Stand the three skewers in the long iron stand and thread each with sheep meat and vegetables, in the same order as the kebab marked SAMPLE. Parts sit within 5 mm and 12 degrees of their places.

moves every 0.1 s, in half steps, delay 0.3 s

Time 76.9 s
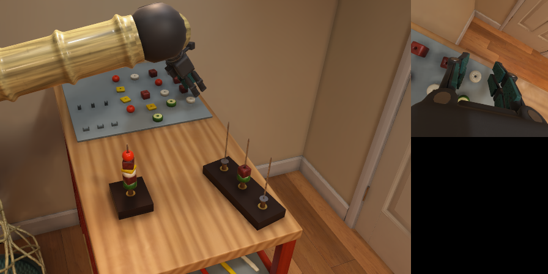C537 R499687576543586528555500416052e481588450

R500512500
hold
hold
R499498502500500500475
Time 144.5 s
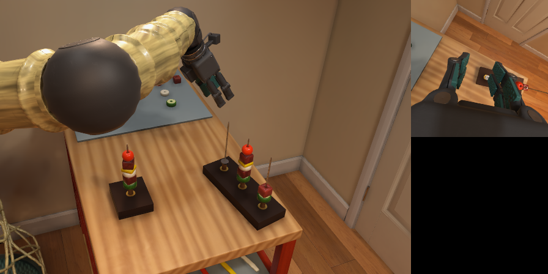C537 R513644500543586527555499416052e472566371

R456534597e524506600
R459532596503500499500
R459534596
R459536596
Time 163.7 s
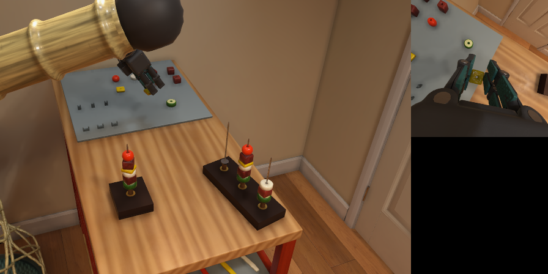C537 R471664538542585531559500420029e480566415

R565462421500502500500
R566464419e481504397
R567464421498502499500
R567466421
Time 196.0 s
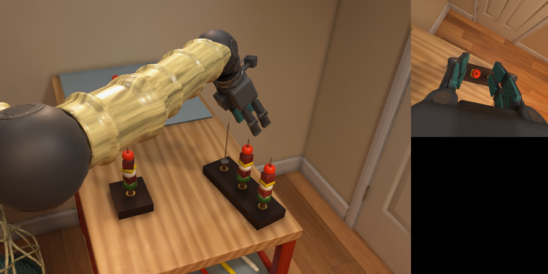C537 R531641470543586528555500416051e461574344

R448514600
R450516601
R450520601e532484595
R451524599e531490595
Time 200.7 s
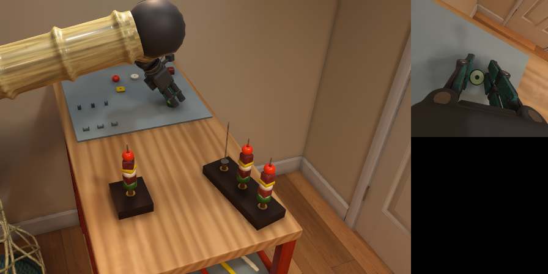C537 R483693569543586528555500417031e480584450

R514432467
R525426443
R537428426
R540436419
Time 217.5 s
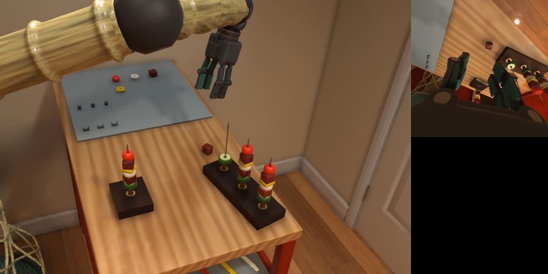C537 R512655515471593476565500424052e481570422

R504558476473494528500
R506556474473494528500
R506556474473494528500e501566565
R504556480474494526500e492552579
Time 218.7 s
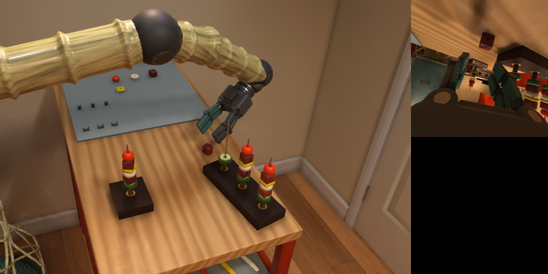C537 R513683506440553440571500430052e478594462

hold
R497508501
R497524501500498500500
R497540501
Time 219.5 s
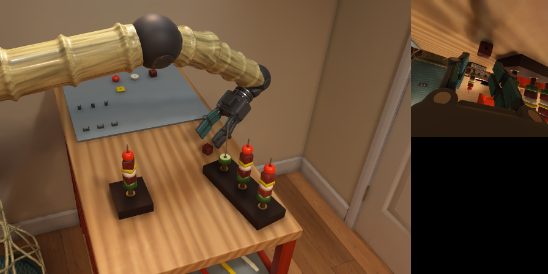C537 R513690507441553439572500431052e478599464

R499504502
hold
R500500500
R498500499500500500472
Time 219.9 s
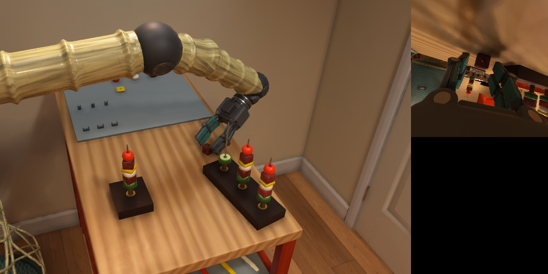C537 R513694507441553439572500431052e478602465

hold
hold
hold
R500500500500500500496
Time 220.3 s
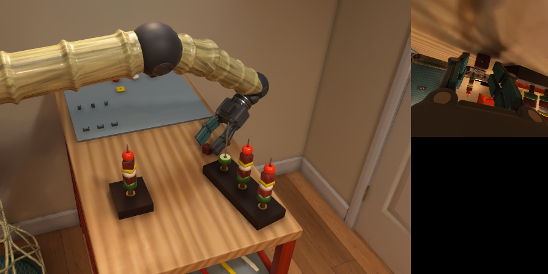C537 R513694507441553439572500431036e478602465

hold
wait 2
R500484500503500497500
R500466500507500494500
R501452498514502486500
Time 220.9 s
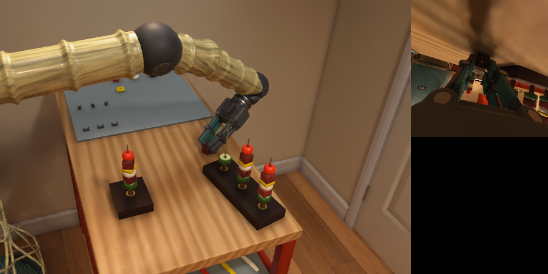C537 R513694507441553439572500431025e478602465

R501450498522504479500
R502448496526506474500e500394437
R502446494528506475500e494394431
R503446493528506475500
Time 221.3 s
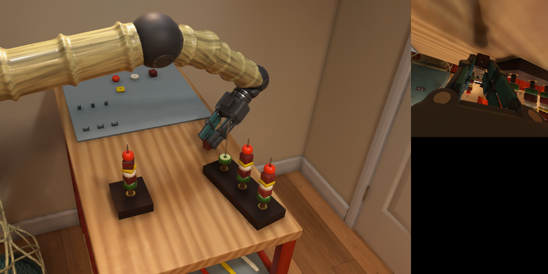C537 R513687507445561443572499430025e478588457

R502446490526506474500
R503446486527506472500
R503446486527506472500
R502448484524506473500
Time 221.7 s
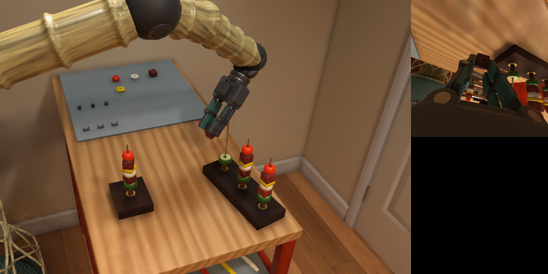C537 R514674505459582461569499427025e477567442

R503450482524506473500
R505452478524506473500
R505450476525506471500
R504452474525506471500e462438420
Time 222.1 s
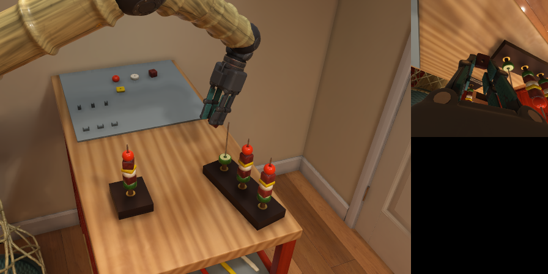C537 R514665502474594476566499425025e472550425

R505452472522506472500
R506456470522506472500
R505460465523504470500
R505464461523504470500
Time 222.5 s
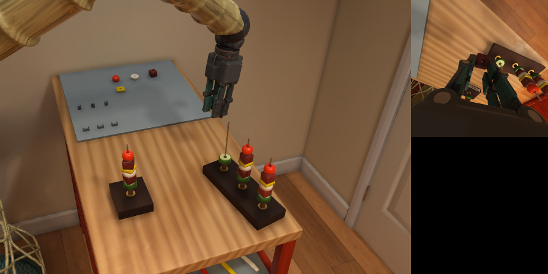C537 R516655496494600495562500422025e464537407

R505468457521506470500
R506480453521506470500
R506494453521506470500e445456465
R507510457518506471500e448450500
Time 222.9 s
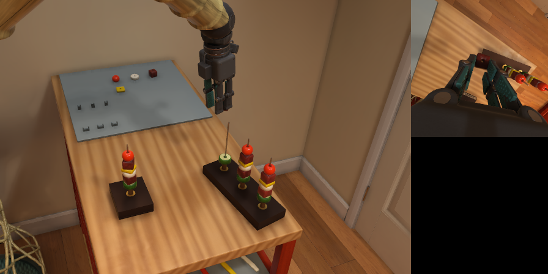C537 R517646487519597513558500419025e454527391

R505520466517504474500e451444540
R503520477512502481500e460448566
R501514487507502488500e468460569
R500506496e481476546
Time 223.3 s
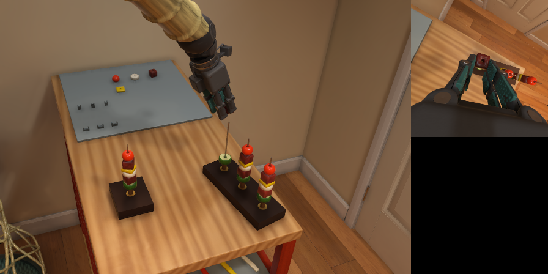C537 R519646479537589525556500417025e443517389

R499502497e492492519
hold
hold
R499508502
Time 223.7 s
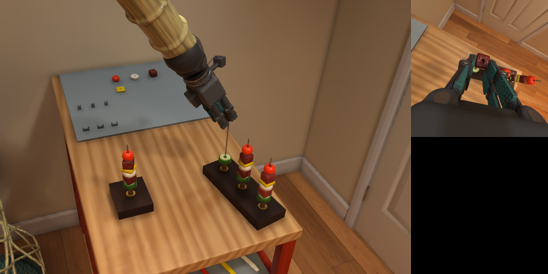C537 R519649476544585529555500416025e438512399

R500516500
R500524500e515510511
R500532500e530526484
R500556500e552550467
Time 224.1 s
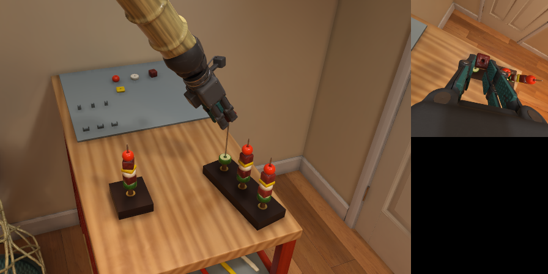C537 R519650476544585529555500416025e439512401

R500580500
R501588503
R500582500
R498566499
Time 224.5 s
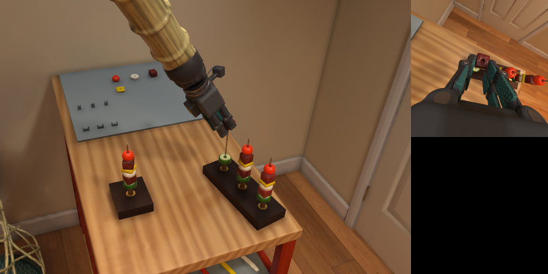C537 R519660476544585528555499416025e449522396

R497552501
R497536501
R499520502
R500508500
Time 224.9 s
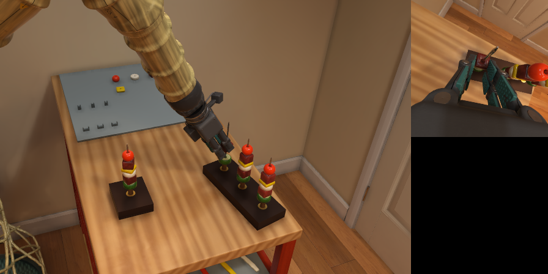C537 R519676476544585528555500416025e461537388

hold
hold
hold
R498502499500500500526
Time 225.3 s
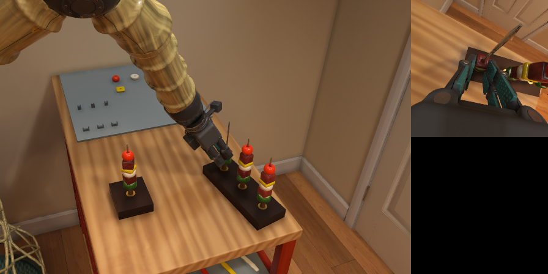C537 R519680476545585529555500416025e463541387

hold
R500502500
hold
hold
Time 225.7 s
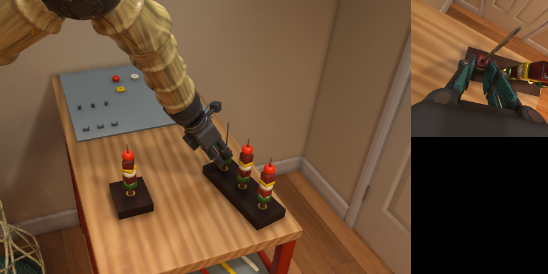C537 R519681476545585529555500416042e463541386

hold
R496488498
R491468496
R483440493
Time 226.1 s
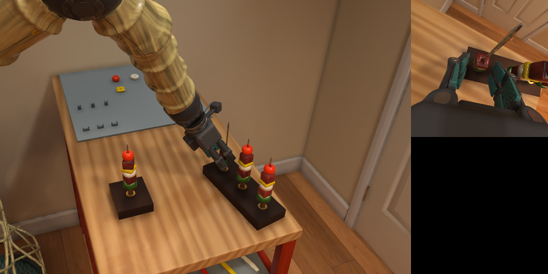C537 R519681476545585529555500416052e463541386

R477414488e430408523
R469406502e420398543
R459416533497500501500e430412556
R455440562e449438566
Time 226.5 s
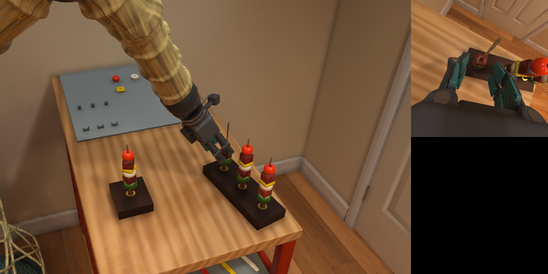C537 R516666474545585529555500416052e455530387

R451462582e470460572
R450480592e485478574
R448488595e496488574
R448498595e499496575
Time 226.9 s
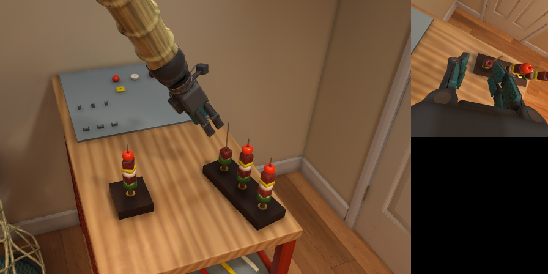C537 R507655485544585528555499416052e443516399

R450502596e502500579
R452506597e502504581
R453508600e501506582
R451512599e498510585
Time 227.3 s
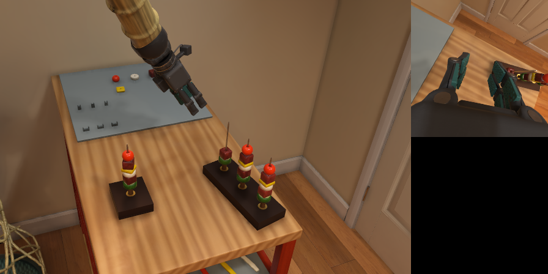C537 R496654506544585528555499416052e443514416

R452512597e496512585
R454514596e493514586
R454516596e493516586
R454518598e490520587
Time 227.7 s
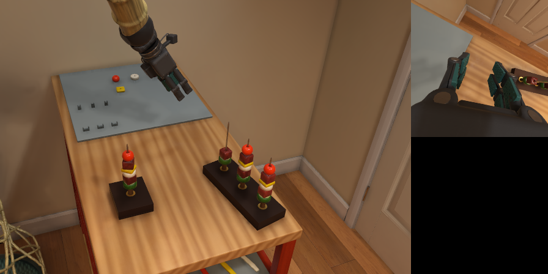C537 R485657527544585528555499416052e442516435

R454518598e489522586
R454520596e488526583
R456520597e486528583
R456524597e484532582
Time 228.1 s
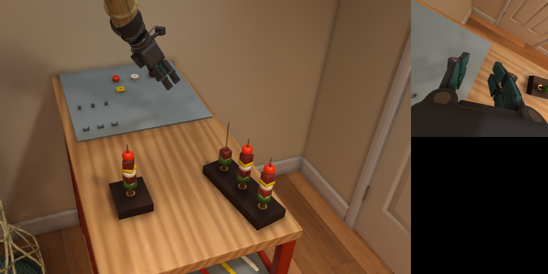C537 R474661551544585528555499416052e440520454

R454524596e483536579
R454526596e483540578
R456526597e482542577
R456530597e488548573
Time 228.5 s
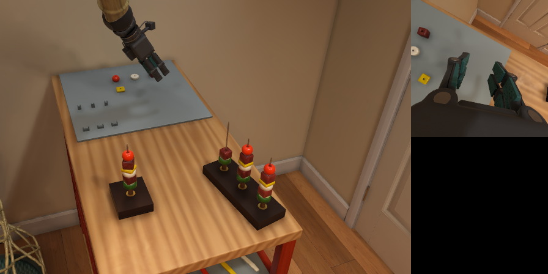C537 R464667571544585528555499416052e436527472

R457532595e513566559
R455532594e534582549
R458534593e548600541
R459538589e542604541
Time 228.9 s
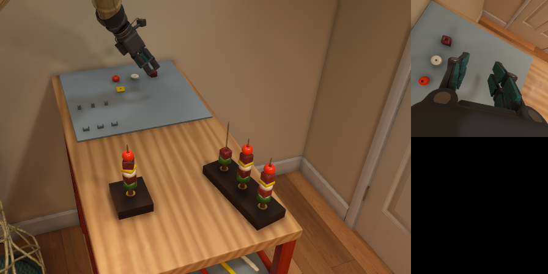C537 R456672590544585528555499416052e435538487

R464540583e533606541
R472536564502500501500e523588533
R482528540e522570520
R492516520e519546506
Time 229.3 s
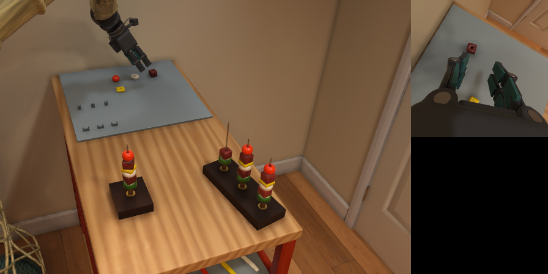C537 R446681610543586527554499416052e443560497

R497506507e511522500
hold
hold
hold
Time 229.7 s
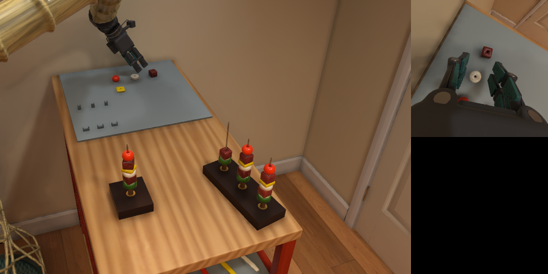C537 R444684614543586528554500416052e447571500

R501514498
R501528498
R498536499
R500536500
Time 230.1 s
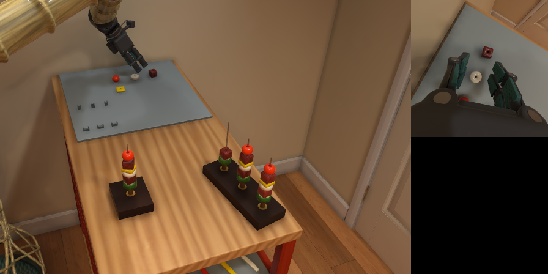C537 R444685614543586528555500416052e447571500

R500526500e507526505
R500514500e512524498
R501508498500498500500e510516497
hold
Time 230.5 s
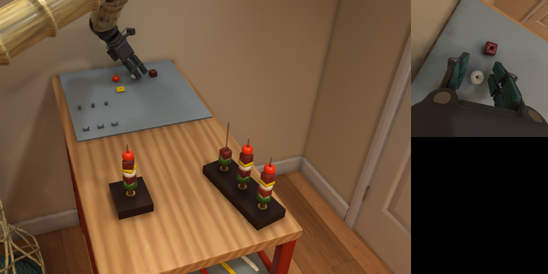C537 R444693614543586528555500416052e447576501

hold
R498498499500500500475
hold
R500500500
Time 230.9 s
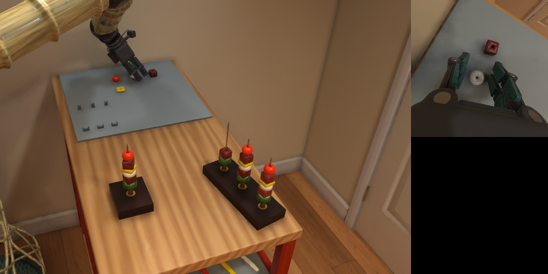C537 R444693614543586528555500417052e449578501

hold
hold
hold
R501482498500500500496
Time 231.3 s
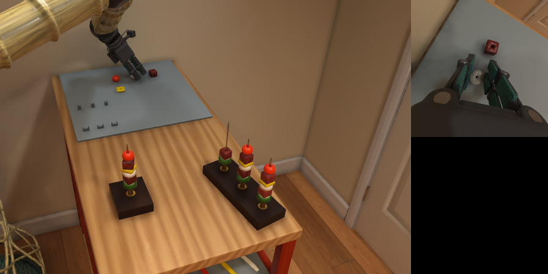C537 R444693614543586528555500417029e449578501

R506462491
R520444467
R532442442
R546444424
R551452417
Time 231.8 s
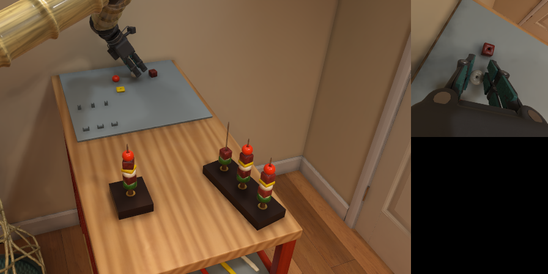C537 R446687611543586528555500417029e450573497

R552456415
R553458413
R553462412
R553464412
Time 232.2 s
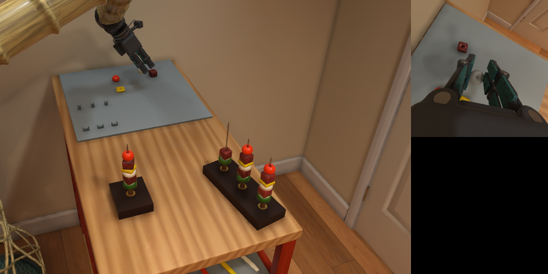C537 R458674592543585529556500417029e459562479

R553466412
R553466412
R554468410
R554468410
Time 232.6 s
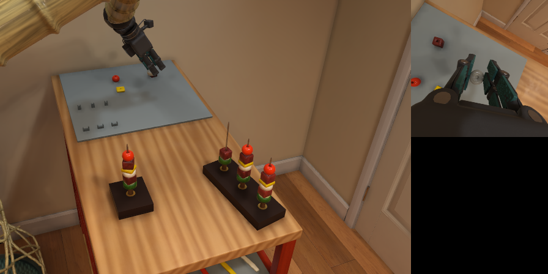C537 R468668576543585529556500417029e465554459

R553470412
R553470412
R553472412
R553472412
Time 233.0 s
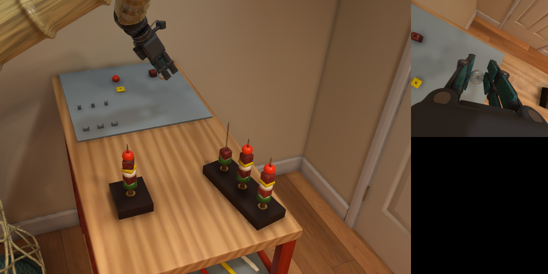C537 R479661556543585529555500417029e469549438

R553474412
R553474412
R553476412
R554476410
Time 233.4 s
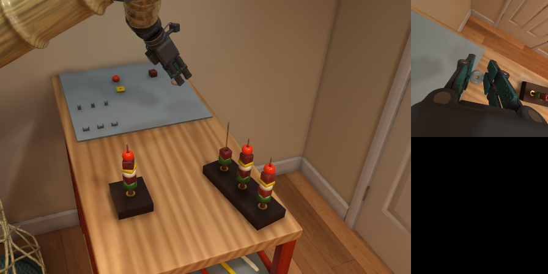C537 R491655537543586529556500417029e470546416

R554476410
R554478410
R553480412
R555482412
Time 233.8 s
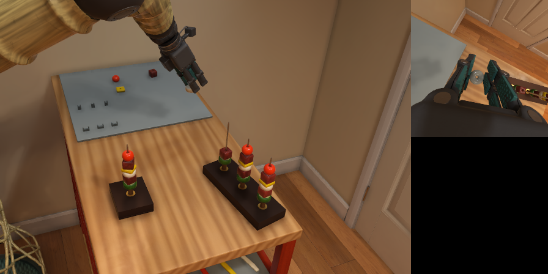C537 R504649515543586529556500417029e468546394

R556484411
R554488410
R550492415
R545498426
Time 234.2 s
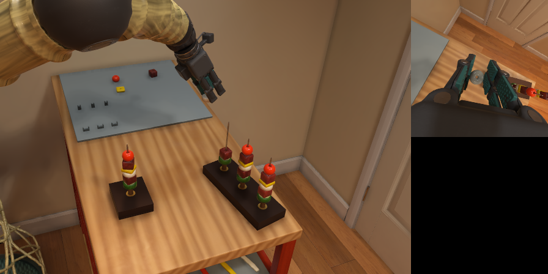C537 R515646498543586528555500417029e465549374

R535504447
R520508467
R508506486
R501500498
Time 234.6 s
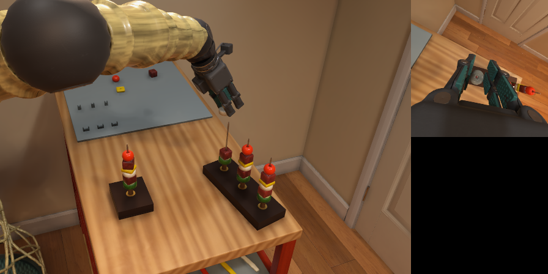C537 R525645482543586529556500417029e461554360

hold
hold
hold
hold
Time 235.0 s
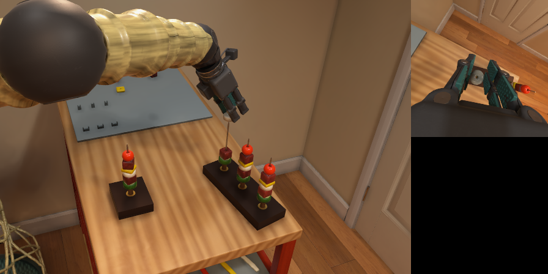C537 R526646480543586528555499417029e461555358

R499508502
R499518502
R500530500
R500540500
R500564500
R499582502
